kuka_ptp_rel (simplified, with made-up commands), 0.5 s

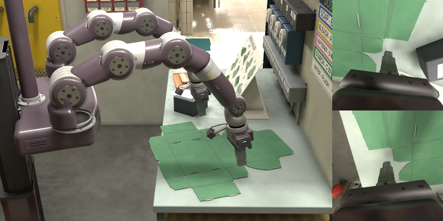R joints 2 64 9 69 0 28 -3, 592 -212 85, 15 -1 -99, 0 100 0, 0. L joints 2 64 16 61 0 30 -2, 595 202 71, 14 0 -99, 1 100 0, 0. Torso joints 855. Base. Camera 47 -1373 909, 22 87 -44, 97 -26 -3

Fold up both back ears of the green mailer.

R: PTP_REL {A1 0.34, A2 5.22, A3 -0.84, A4 -5.13, A5 1.01, A6 0.27, A7 -1.17}
R: GRIP(0.5)
L: PTP_REL {A1 0.01, A2 3.93, A3 -0.89, A4 -3.43, A5 0.39, A6 0.22, A7 -0.26}
